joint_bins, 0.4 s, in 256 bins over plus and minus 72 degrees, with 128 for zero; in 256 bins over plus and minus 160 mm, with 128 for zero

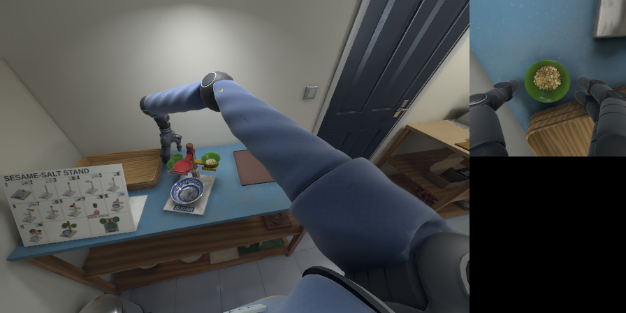R joints 98 -3 -126 48 -67 30 0, 995 43 63, 0 -1 -100, -81 59 -1, 111, tips 0 -67 176, 15 66 178, -15 66 178. Torso joints 728. Base. Head -22 40. Camera 138 -34 703, 71 -28 -65, -37 -93 0

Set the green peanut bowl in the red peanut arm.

125 128 128 127 130 126 128 186 128 128 128 128 128 128 128 128 128 128 128 128 128 128 128
